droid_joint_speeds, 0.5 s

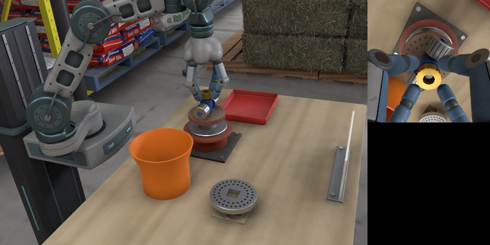R joints 72 -107 28 62 35 91 16, 487 50 178, 0 1 -100, 96 -29 0, 44, tips 0 -32 158, 31 0 157, 0 31 157, -31 0 158. Torso joints 552. Base. Camera 826 -833 605, -37 79 -48, 92 38 -8

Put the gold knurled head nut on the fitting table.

[-0.35, 0.20, -0.02, 0.03, 1.05, -0.01, 1.36, 0.72, 0.000, 0.000, 0.000, 0.000, 0.000, 0.000, 0.000, 0.000, 0.000, 0.000, 0.000, 0.000, 0.000, 0.000, 0.000, 0.000]
